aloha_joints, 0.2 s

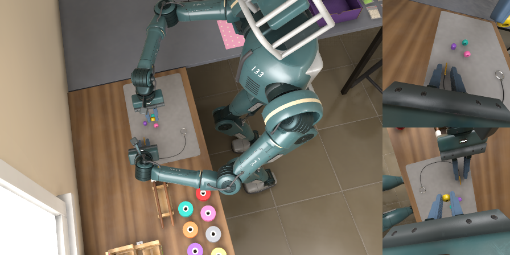R joints 82 21 -83 87 -92 79 -24, 487 -1 134, 1 27 -96, 100 -1 1, 19. L joints 46 18 -40 62 -92 77 -76, 547 45 29, -5 -78 -63, -100 7 -1, 22. Torso joints 365. Base. Camera 442 662 1444, -6 -41 -91, -97 24 -4
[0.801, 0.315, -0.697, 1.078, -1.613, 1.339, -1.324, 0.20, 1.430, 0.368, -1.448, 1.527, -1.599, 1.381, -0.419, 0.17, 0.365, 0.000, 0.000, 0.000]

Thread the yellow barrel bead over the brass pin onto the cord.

[0.797, 0.312, -0.698, 1.067, -1.612, 1.332, -1.325, 0.20, 1.429, 0.369, -1.448, 1.527, -1.599, 1.381, -0.419, 0.00, 0.365, 0.000, 0.000, 0.000]
